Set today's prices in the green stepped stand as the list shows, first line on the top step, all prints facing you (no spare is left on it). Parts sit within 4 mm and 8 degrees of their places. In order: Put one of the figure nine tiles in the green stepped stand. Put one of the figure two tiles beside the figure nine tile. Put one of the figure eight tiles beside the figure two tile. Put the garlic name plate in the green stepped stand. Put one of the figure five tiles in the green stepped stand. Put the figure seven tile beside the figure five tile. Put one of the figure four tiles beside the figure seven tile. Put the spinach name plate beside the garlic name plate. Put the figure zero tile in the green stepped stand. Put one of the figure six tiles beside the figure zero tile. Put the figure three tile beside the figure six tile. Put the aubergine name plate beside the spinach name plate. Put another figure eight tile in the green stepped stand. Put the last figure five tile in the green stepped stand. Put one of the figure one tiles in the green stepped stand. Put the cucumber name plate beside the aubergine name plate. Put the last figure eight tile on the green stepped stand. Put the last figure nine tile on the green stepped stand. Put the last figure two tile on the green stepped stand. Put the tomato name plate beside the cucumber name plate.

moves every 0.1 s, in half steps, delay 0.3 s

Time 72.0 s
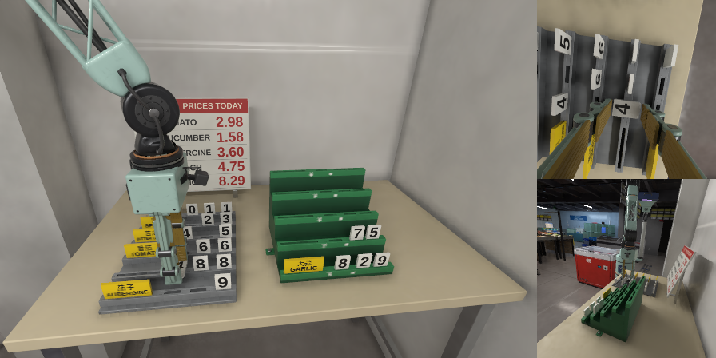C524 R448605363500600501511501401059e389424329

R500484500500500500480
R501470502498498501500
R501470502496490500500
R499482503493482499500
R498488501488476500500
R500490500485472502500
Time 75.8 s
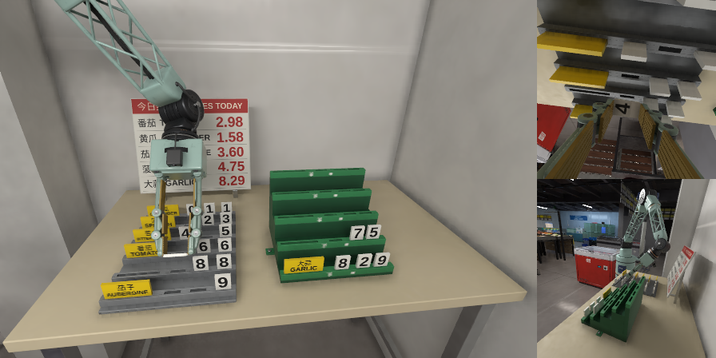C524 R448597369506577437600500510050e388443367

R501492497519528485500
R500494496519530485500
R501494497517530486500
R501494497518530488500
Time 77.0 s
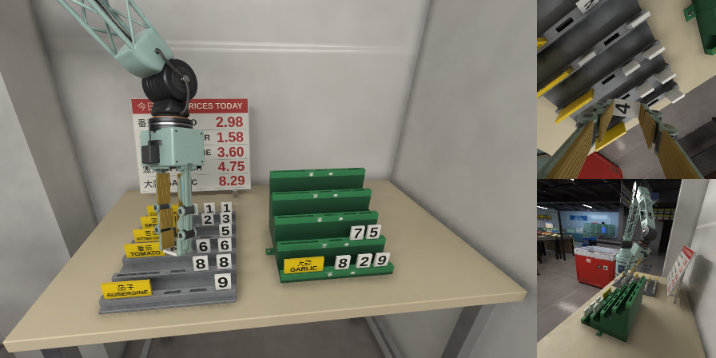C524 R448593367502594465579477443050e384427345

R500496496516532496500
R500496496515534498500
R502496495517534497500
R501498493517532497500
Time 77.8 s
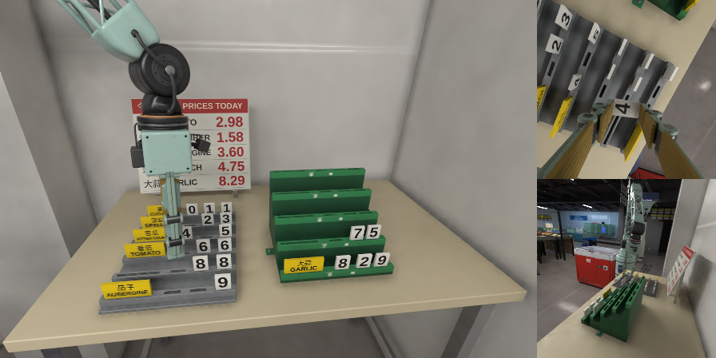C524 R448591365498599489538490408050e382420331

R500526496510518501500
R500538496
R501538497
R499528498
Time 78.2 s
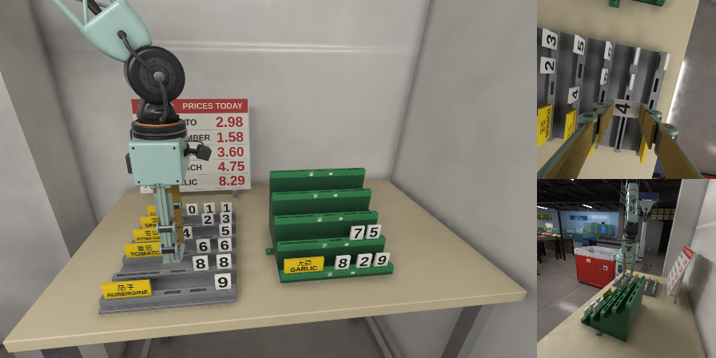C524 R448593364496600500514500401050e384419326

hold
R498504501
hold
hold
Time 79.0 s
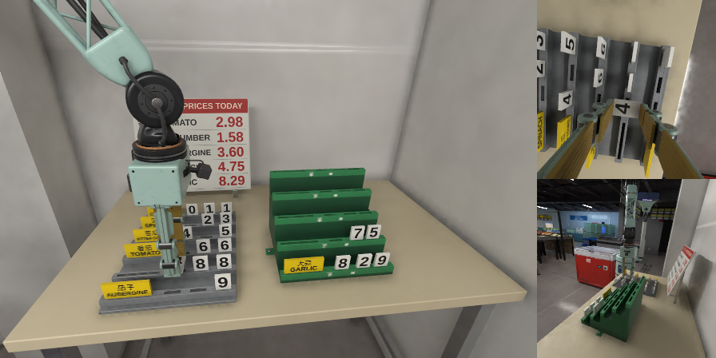C524 R448601363496600502512502401050e388422327

R500506500
R500506500
R500506500
R500506500
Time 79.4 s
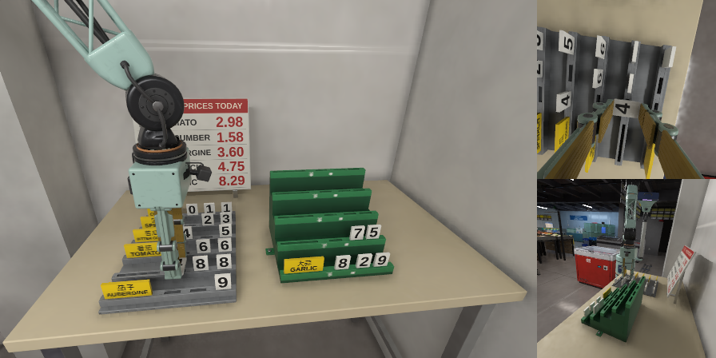C524 R448602363497600501512501401050e389423328

R500506500
R500506500
R500504500499500498510
hold
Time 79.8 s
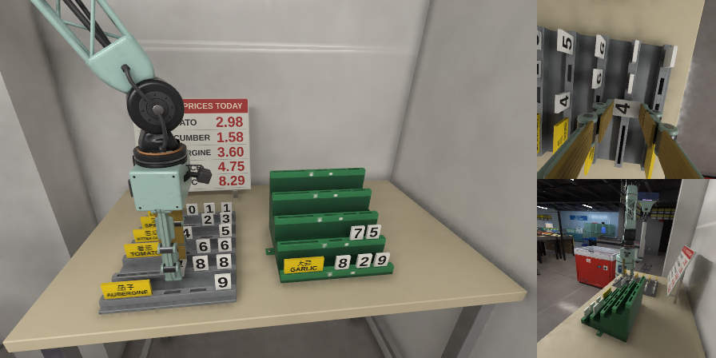C524 R448603363497600501512502401050e390424328

hold
hold
hold
hold
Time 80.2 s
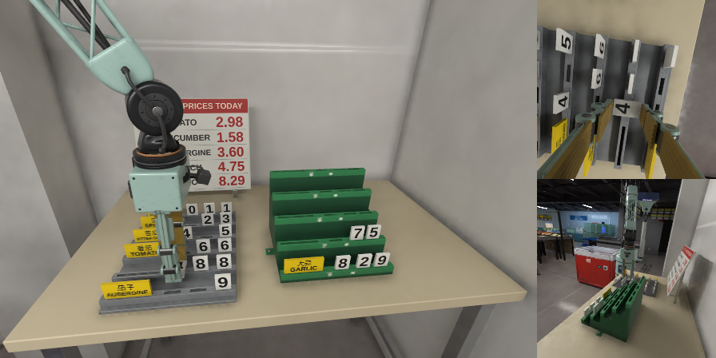C524 R448604363498600501512501401060e390424329

R500496500
R500490500
R500482500
R500478500500498500500
R500482500496486500500
R499488503488472500478
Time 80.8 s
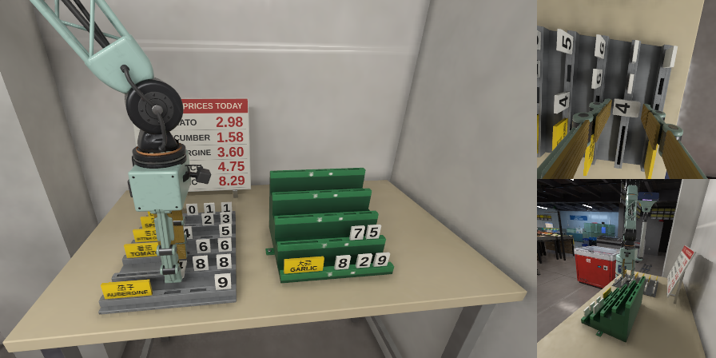C524 R448603363498600501512501401061e389423329

R500492504484466500500
R500492504484466500500
R499494503484468500500
R499494503485468502500
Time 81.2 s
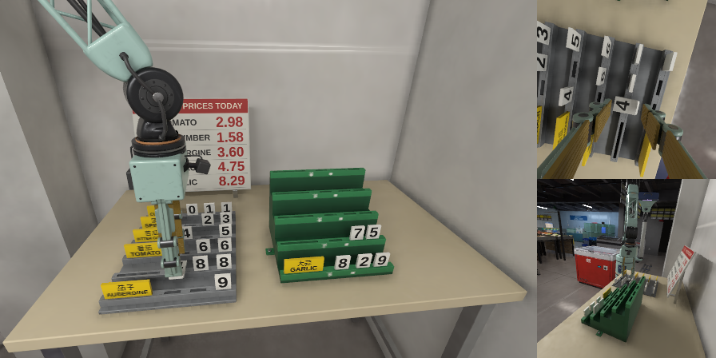C524 R448599364498600497522498403061e387422329

R499494503483468503500
R501494502483468503500
R500494504484468504500
R499494503485468506500
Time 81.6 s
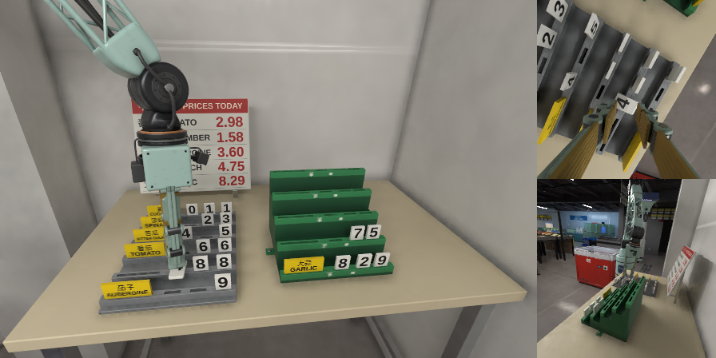C524 R448598364500599486546487412039e385423334

R499496503483468507500
R501496502482468505500
R499496503483468507500
R499494503482470508500
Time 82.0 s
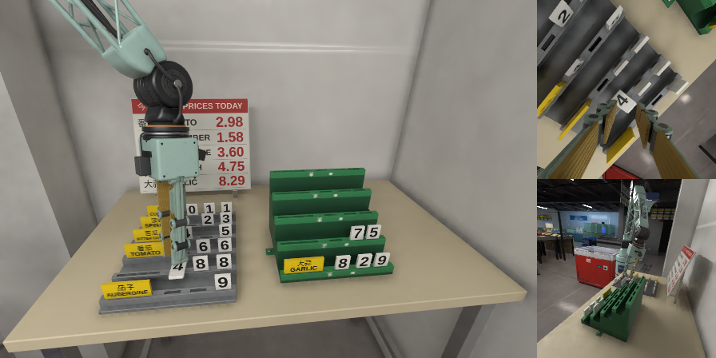C524 R448596365501597475567481428039e384425340

R501494502483470510500
R499496503483470510500
R498494501482470512500
R500494504482470512500
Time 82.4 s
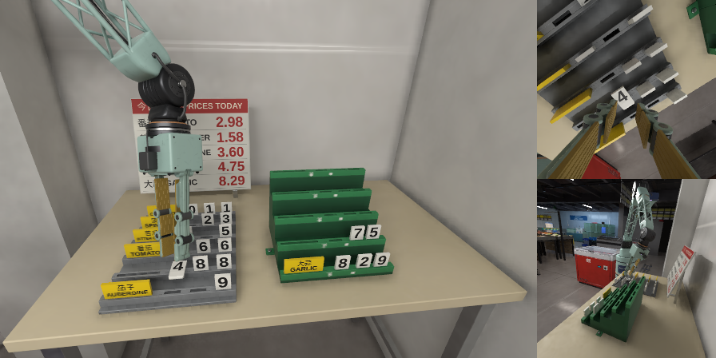C524 R448595365503593464583477450039e384428346

R500496504482472512500
R499496503482472512500
R500494504483472514500
R498494505481472515500
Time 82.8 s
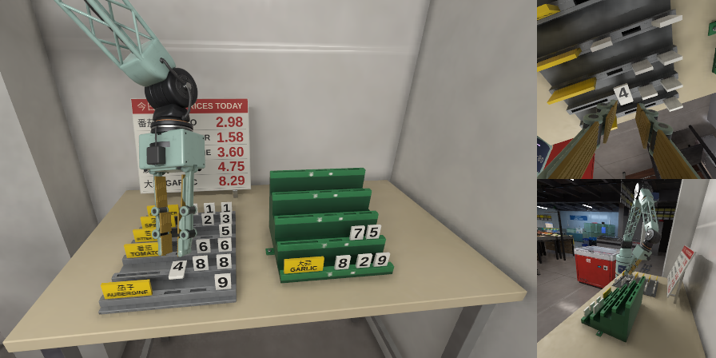C524 R448593366505588453594481473039e384432352

R500496504481472515500
R499496507482474517500
R498504508486482512500
R500518512492490507500
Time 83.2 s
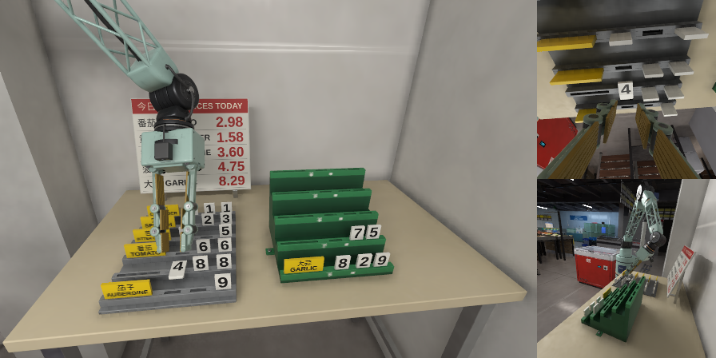C524 R448592367507582444599490497039e385436359

R499524507495496503500
R499524503
R500518500
hold
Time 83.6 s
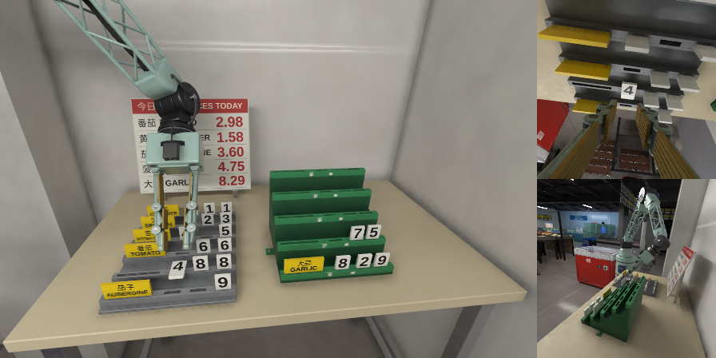C524 R448593369508577437599500512039e386441365

R498498501502500499500
hold
R500500500
hold
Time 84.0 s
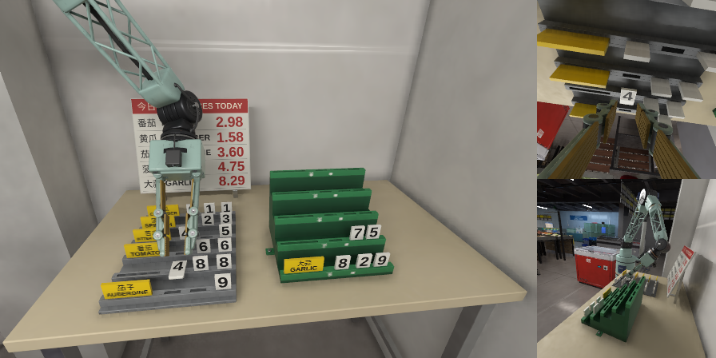C524 R448597369508576436599500512039e387444367

hold
hold
R502500499
hold
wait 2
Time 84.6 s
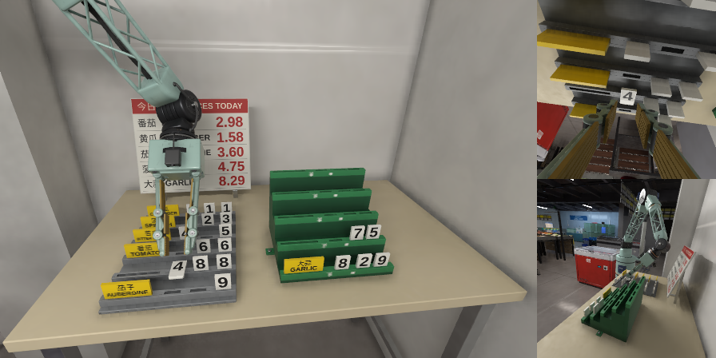C524 R448597369508577436599500512039e387443367

R501502502
R501506502
R500510500
R500510500
R500510500
R500510500
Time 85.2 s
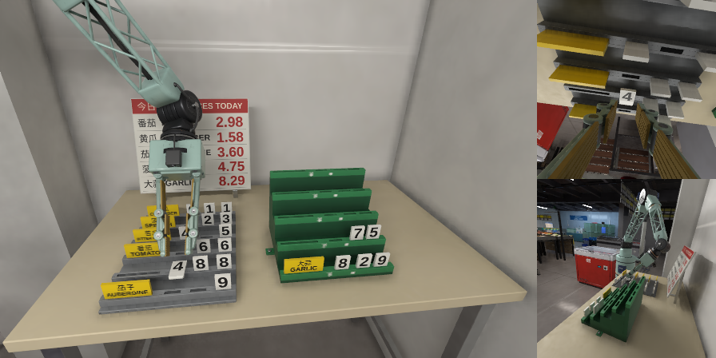C524 R448597369508577436599500512039e387444367

R500510500
R500510500
R499510498
R499510498
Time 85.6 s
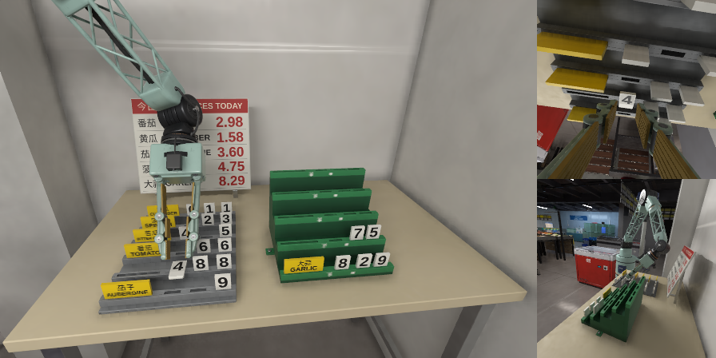C524 R448600369508577436599500512039e388445368

R500510500
R501510502
R501508502
R500508500
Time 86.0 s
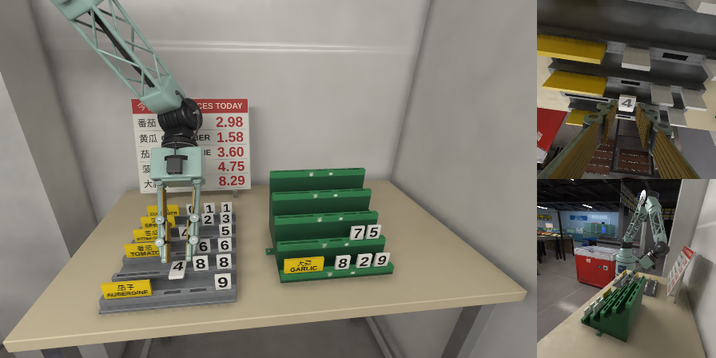C524 R448602369508577436599500512039e389446369

R500510500
R500510500
R500508500
R500506500
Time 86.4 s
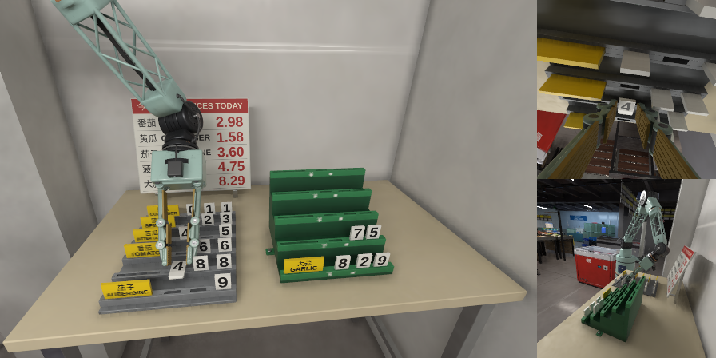C524 R448604369508577436599500512039e390447370

R500504500
hold
hold
hold
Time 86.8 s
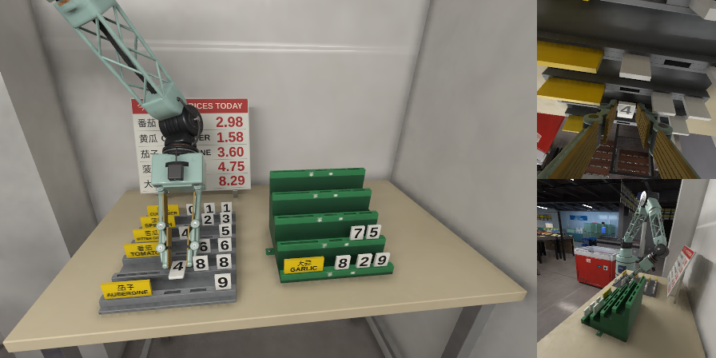C524 R448606369508577436599500512039e390448370

hold
hold
R498500501
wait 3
R500500500500500500461
hold
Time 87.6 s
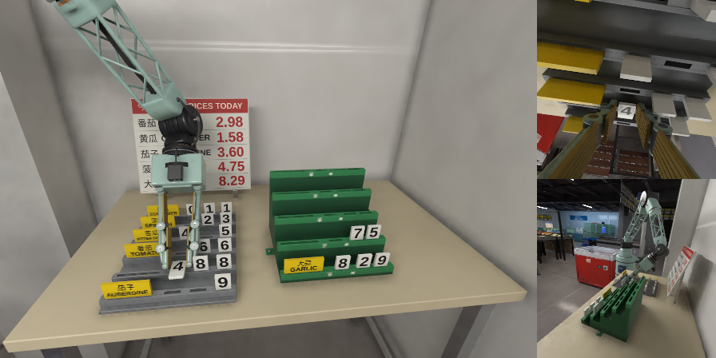C524 R448606369508577436599500512039e390448370

hold
hold
R500496500
R500494500
R500488500
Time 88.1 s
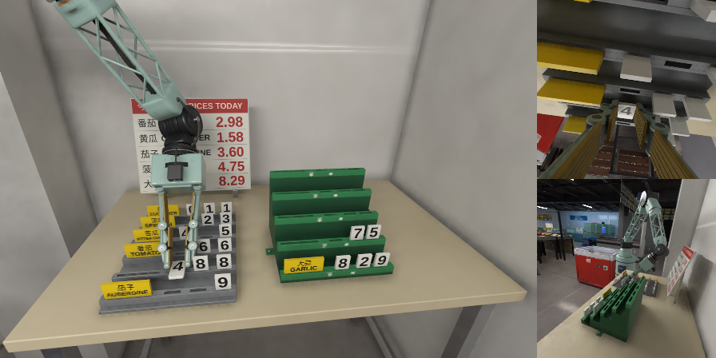C524 R448606369508577436599500512031e390448370

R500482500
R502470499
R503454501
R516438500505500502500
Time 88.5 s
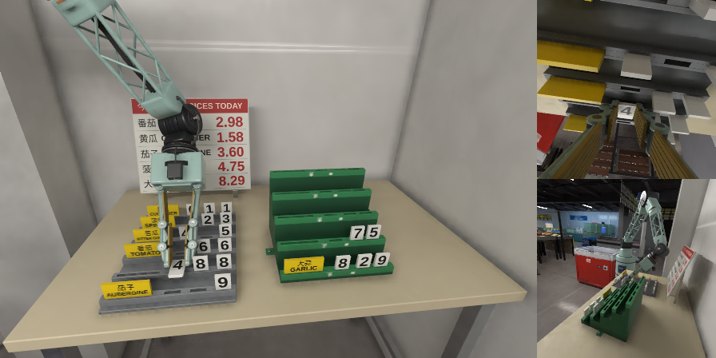C524 R448604369508577436599500512031e390447370

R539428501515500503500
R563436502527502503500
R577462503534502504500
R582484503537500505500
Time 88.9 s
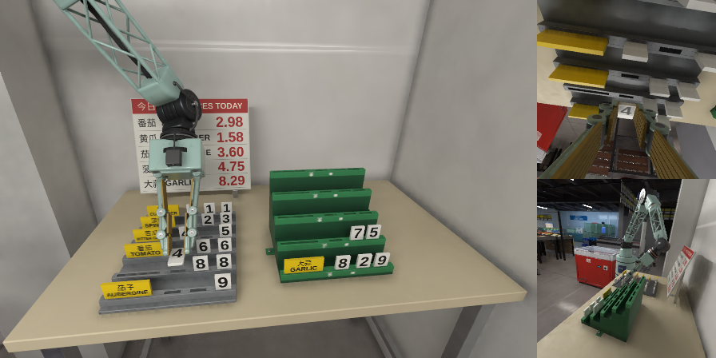C524 R449595369508578438599499513031e387441365

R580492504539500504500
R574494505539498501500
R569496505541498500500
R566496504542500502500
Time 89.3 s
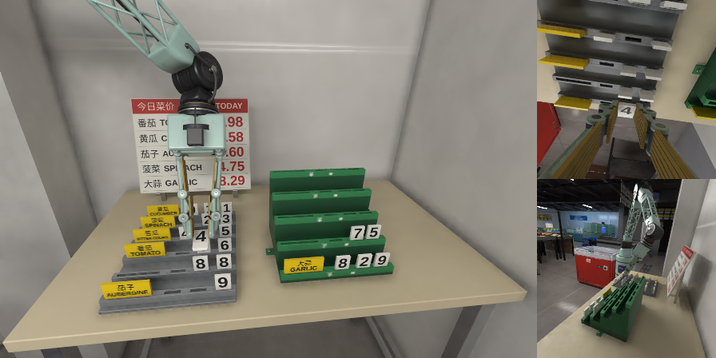C524 R464585370504590457599501512032e390434350

R566496504542500502500
R564496504542500502500
R564496504542500502500
R565496503540500503500
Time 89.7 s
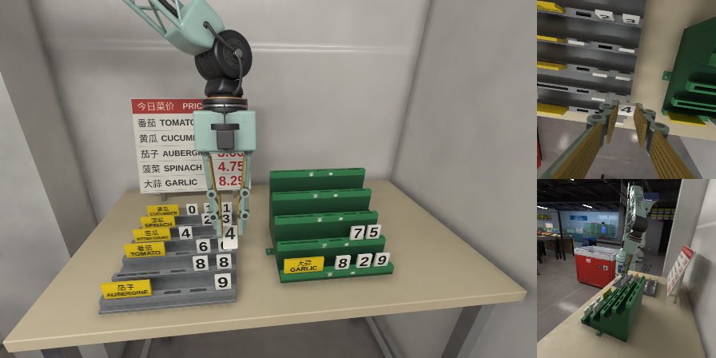C524 R480584371501599483599501512031e396432336

R564496504541500505500
R564496504543502504500
R565498503543502504500
R568498503543502504500
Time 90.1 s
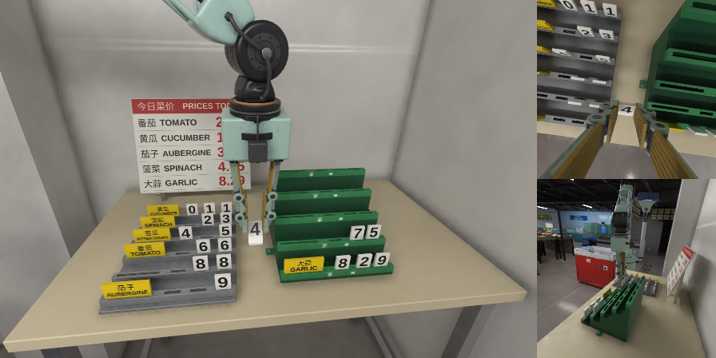C524 R493582372498599511599500513031e405433324

R569496505542502502500
R571496504542502502500
R575496504543502504500
R583496505543500504500
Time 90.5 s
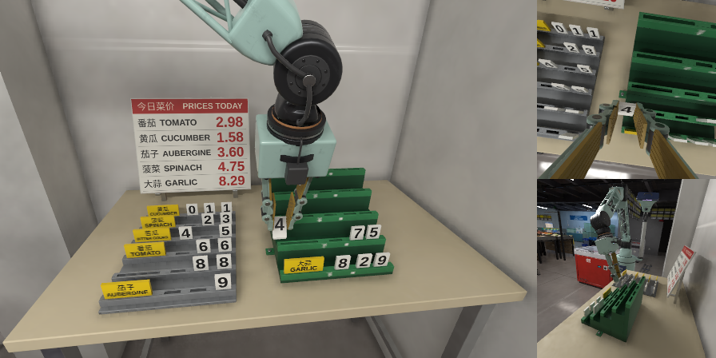C524 R508581373494592538599501512031e416440313

R591498504543502504500
R587510504536502503500
R573526503528502501500
R549534505518504499500
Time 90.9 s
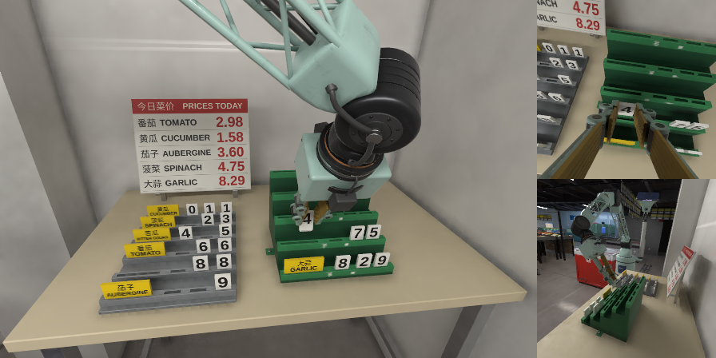C524 R524579374492578562599501513031e431454304

R524534503
R507524501
hold
R500504500
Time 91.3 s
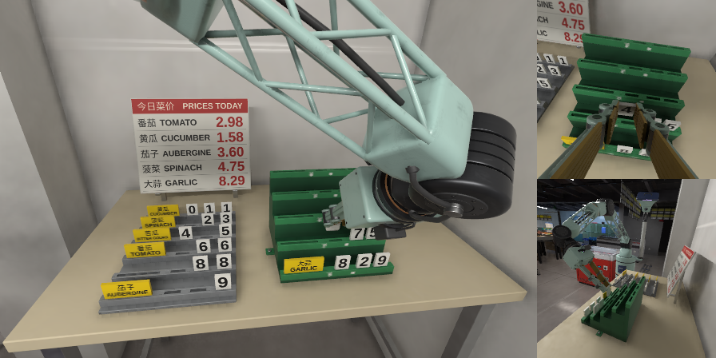C524 R540583375489566575599501514031e445473299

R500502500500500500500
hold
hold
R501500502496500500500
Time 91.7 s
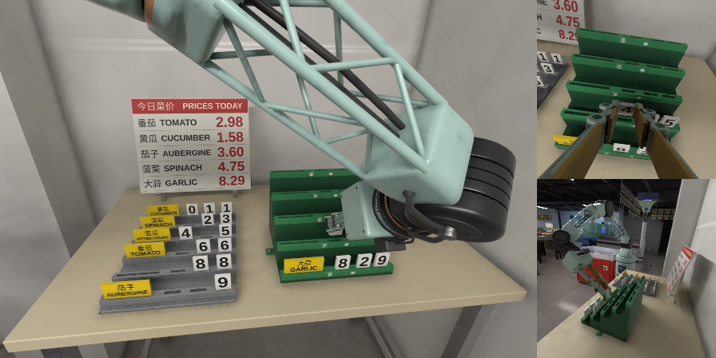C524 R541586375491564576599500511031e445474298

R499500503487502498500
R499500503482504496500
R498500501479504496500
R498502501482502496500
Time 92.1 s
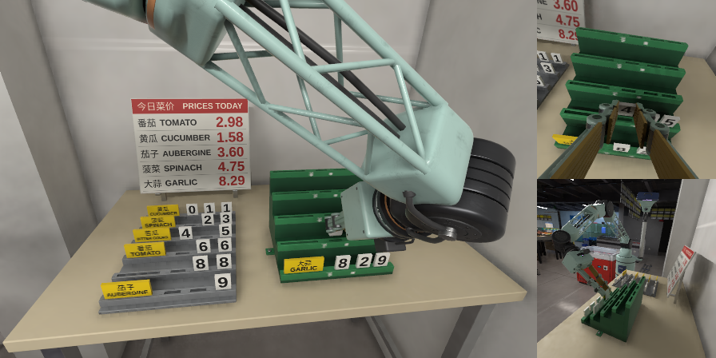C524 R541586375491565576599500512031e446475298

R498508501
R500512500
R500512500
R500510500
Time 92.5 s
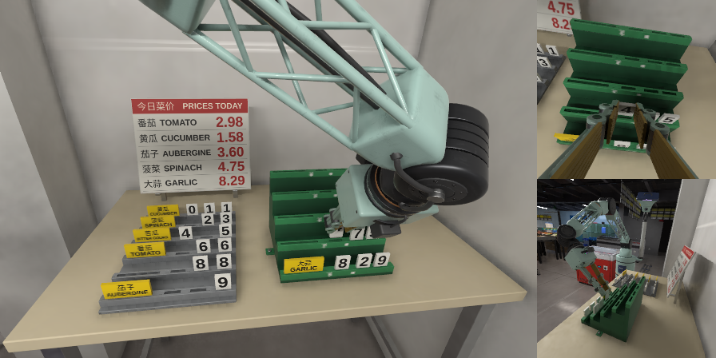C524 R540586375494574567600499510031e442469302

R500510500
R500510500
R500510500
R500510500
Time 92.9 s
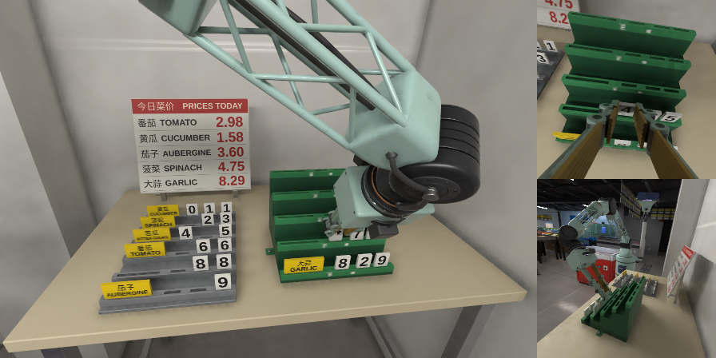C524 R540589375495575566600499510031e442470303

R498510501
R498508501
R500506500
R500504500498500501510
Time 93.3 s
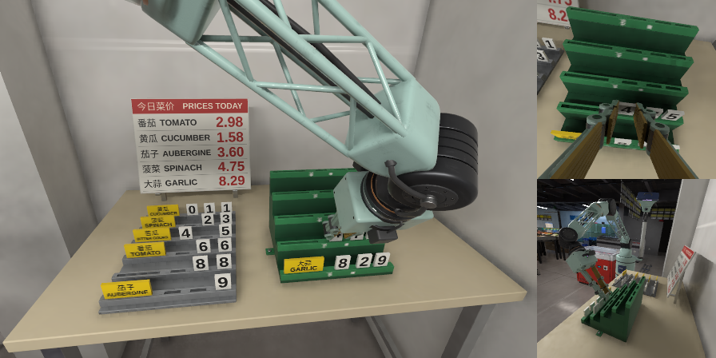C524 R541591375495575566600499510031e443471303

R500504500498500501508
hold
hold
hold
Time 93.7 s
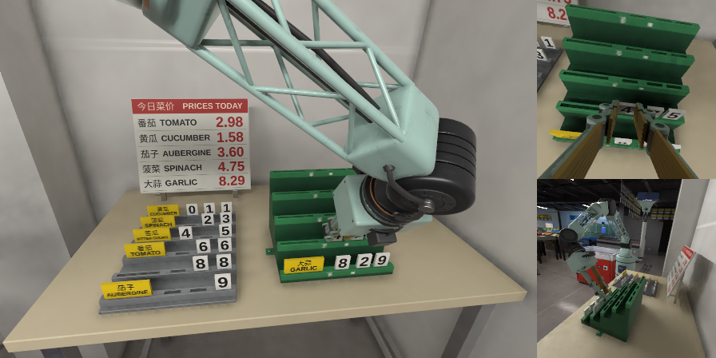C524 R541592375495575566600499509031e443471303

hold
hold
hold
R500480500
